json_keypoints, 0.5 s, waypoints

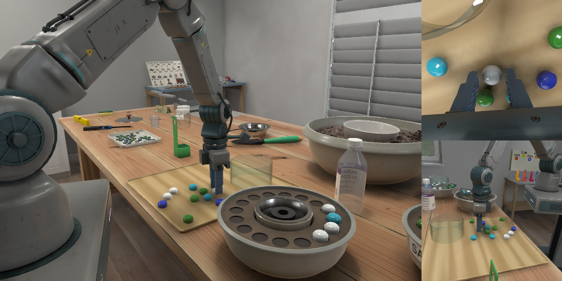R 448 361 26, 0 1 -100, 5 -100 -1, 34. Camera 235 -447 398, 23 94 -27, 97 -25 -2
{"arm": {"points": [447.3, 360.3, 146.2, 446.4, 387.7, 26.4, 448.8, 334.0, 26.1]}}

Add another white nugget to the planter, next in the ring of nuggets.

{"arm": {"points": [447.2, 360.0, 141.5, 446.4, 387.5, 21.7, 448.8, 333.9, 21.4]}}
